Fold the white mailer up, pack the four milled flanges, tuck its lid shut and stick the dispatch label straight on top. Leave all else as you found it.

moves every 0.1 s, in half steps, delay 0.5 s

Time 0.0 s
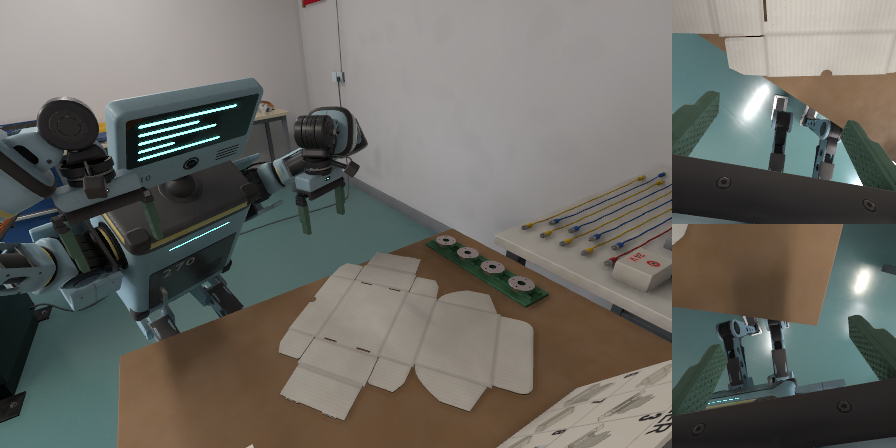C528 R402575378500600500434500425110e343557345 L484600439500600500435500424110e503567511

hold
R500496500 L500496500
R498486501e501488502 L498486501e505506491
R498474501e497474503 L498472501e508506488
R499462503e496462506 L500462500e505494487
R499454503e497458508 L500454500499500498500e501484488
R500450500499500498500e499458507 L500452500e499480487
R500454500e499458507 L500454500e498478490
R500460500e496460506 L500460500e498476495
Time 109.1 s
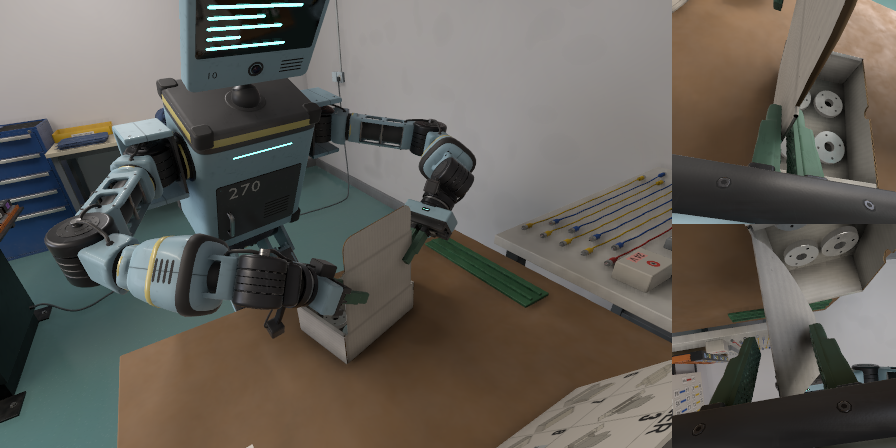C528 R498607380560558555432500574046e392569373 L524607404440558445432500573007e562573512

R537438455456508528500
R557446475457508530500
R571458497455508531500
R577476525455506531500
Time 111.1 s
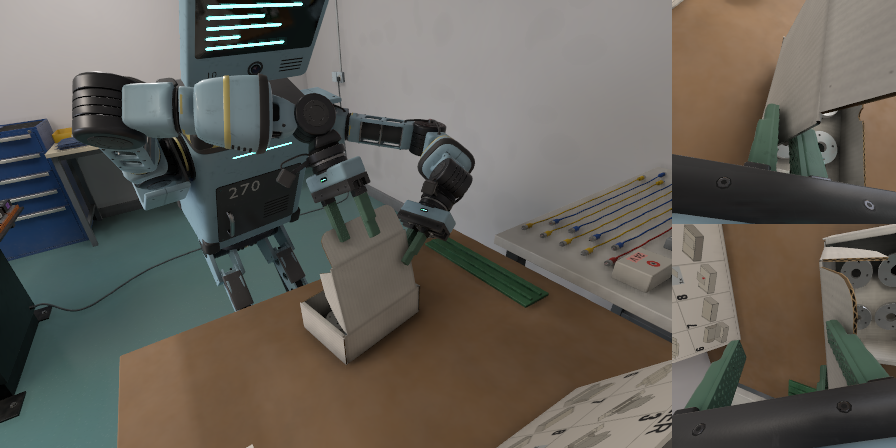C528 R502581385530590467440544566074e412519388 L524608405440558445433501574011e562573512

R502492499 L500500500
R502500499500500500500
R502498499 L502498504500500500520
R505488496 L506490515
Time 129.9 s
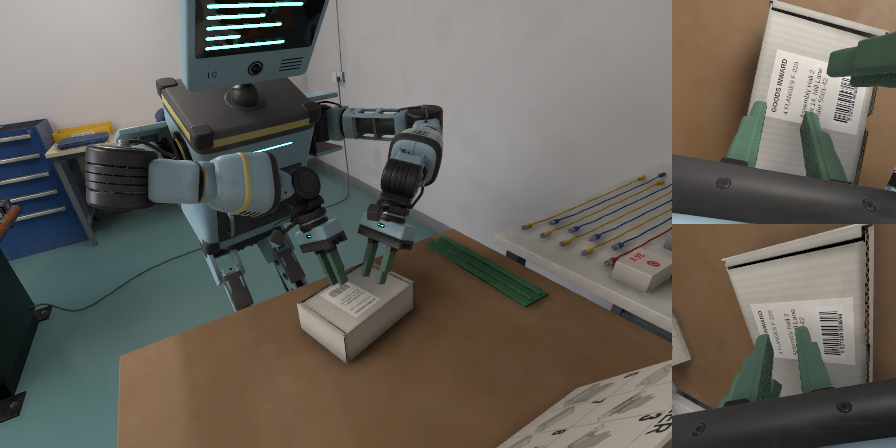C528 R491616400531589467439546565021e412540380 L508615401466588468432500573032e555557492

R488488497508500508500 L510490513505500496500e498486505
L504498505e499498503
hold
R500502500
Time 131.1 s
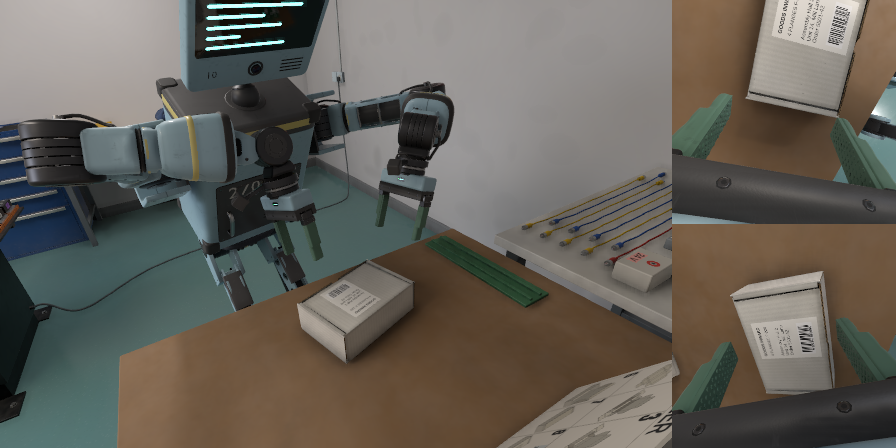C528 R475596398518597481434526570089e396531378 L524599419475594476432500573090e560547506

hold
hold
hold
hold
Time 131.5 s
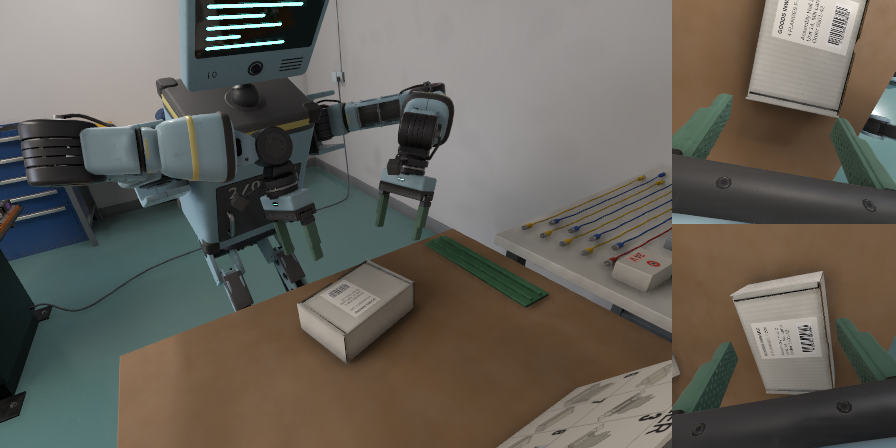C528 R475596398518597481434526570089e396531378 L524599419475594476432501573090e560547506

hold
hold
hold
hold
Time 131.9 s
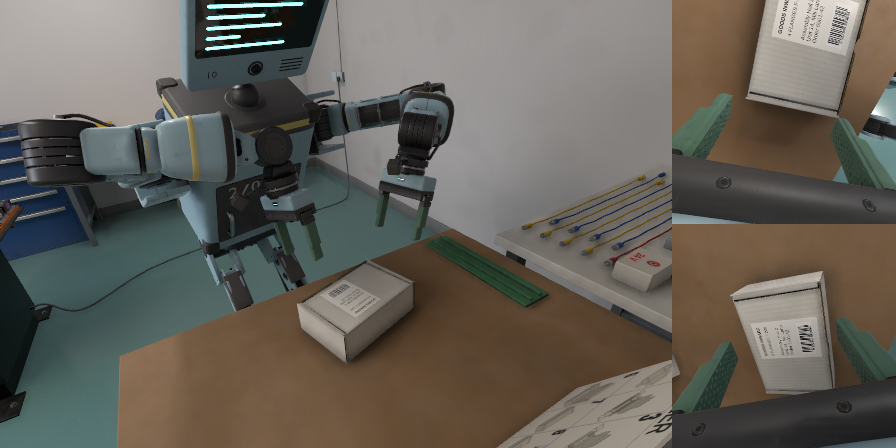C528 R475596398518597481434526570089e396531378 L524599419475594476432501573090e560547506

done
